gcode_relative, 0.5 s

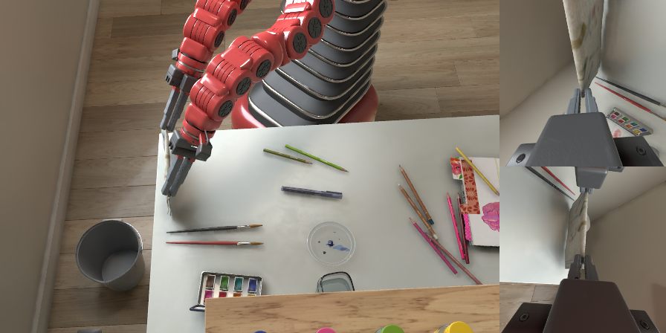R 671 100 113, 73 10 -67, 61 -53 59, 7. L 784 228 107, 69 0 -73, -62 53 -58, 8. Camera 1017 752 1110, -34 -37 -86, -68 73 -5

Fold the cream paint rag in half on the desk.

T1 G91 G1 X-47.9 Y40.9 Z-37.6 A-3.9 B-4.5 C0.1 S5.8
T2 G91 G1 X-46.9 Y41.6 Z-35.9 A-3.6 B-4.3 C-0.3 S6.9
